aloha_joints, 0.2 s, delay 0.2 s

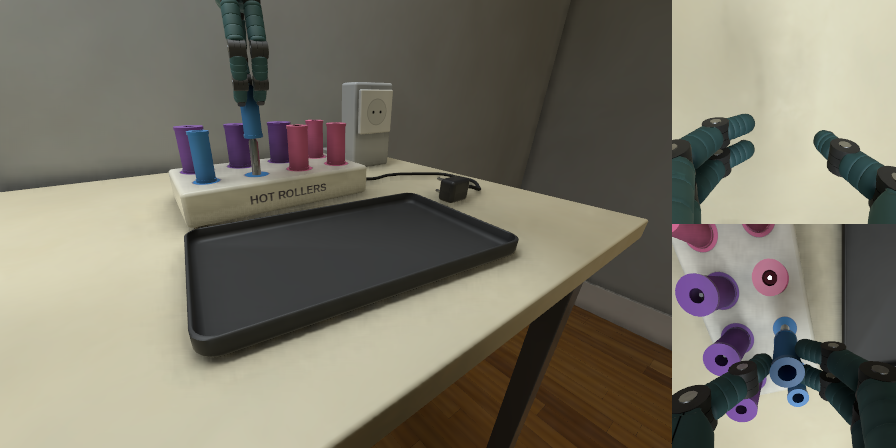R joints 113 59 -67 85 97 -100 -118, 569 -175 951, -1 -1 -100, -98 18 1, 17, tips 0 -17 146, 12 17 146, -12 17 147. L joints 91 81 -43 115 -79 103 57, 454 269 950, 0 -2 -100, 100 0 0, 46, tips 0 32 146, 12 -31 147, -12 -31 147. Torso joints 387. Base. Head -33 24. Camera 173 -50 946, 77 -50 -41, -55 -84 0
[1.588, 1.421, -0.758, 1.999, -1.385, 1.795, 0.992, 0.36, 0.000, 0.032, 0.146, 0.012, -0.031, 0.147, -0.012, -0.031, 0.147, 1.968, 1.025, -1.163, 1.476, 1.685, -1.751, -2.052, 0.13, 0.000, -0.017, 0.146, 0.012, 0.017, 0.146, -0.012, 0.017, 0.147, 0.387, 0.000, 0.000, 0.000, -0.577, 0.418]

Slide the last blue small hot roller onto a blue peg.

[1.588, 1.421, -0.758, 1.999, -1.385, 1.796, 0.992, 0.36, 0.000, 0.032, 0.146, 0.012, -0.031, 0.147, -0.012, -0.031, 0.147, 1.951, 1.025, -1.166, 1.485, 1.674, -1.736, -2.049, 0.01, 0.000, -0.010, 0.144, 0.012, 0.013, 0.145, -0.012, 0.010, 0.145, 0.387, 0.000, 0.000, 0.000, -0.577, 0.418]
